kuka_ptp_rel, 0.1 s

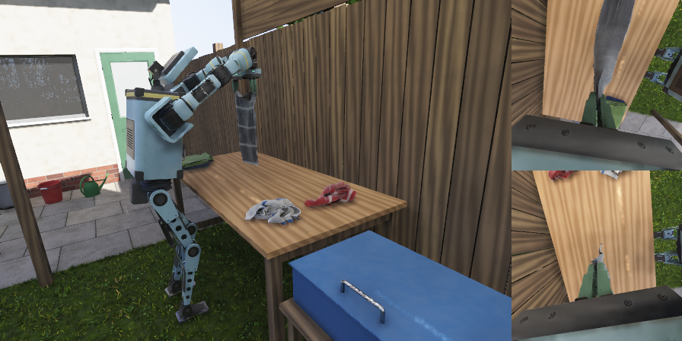R joints 133 3 -105 34 111 -115 119, 547 -145 747, 0 -17 -99, -100 0 0, 4. L joints 129 -2 -91 26 107 -116 -59, 548 91 747, -1 -1 -100, -100 2 1, 4. Torso joints 509. Base. Camera -380 -1677 776, 49 83 -28, 85 -52 -6

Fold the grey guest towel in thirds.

R: PTP_REL {A1 0.12, A2 0.13, A3 0.06, A4 0.43, A5 0.08, A6 0.02, A7 0.31}
L: PTP_REL {A1 0.06, A2 0.55, A3 0.13, A4 1.05, A5 0.15, A6 0.09, A7 0.56}
L: GRIP(3.7)
SET_base({forward -1.5, left -13.5, turn_left -0.29})
